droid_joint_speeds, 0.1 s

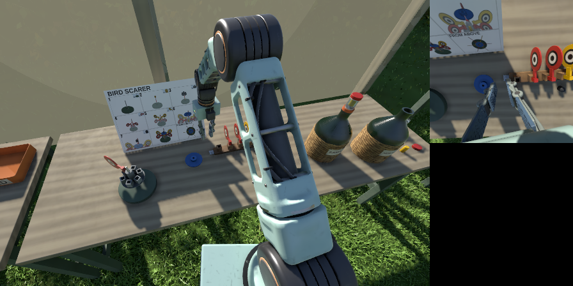R joints -17 49 0 85 1 46 -9, 578 167 130, 1 2 -100, 41 -91 -1, 26. Torso joints 440. Base. Camera -4 135 771, 63 0 -77, -1 -100 0

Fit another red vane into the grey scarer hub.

[0.32, 0.10, -0.10, -0.10, 0.07, 0.01, -0.04, 0.81, 0.000, 0.000, 0.000, 0.00]
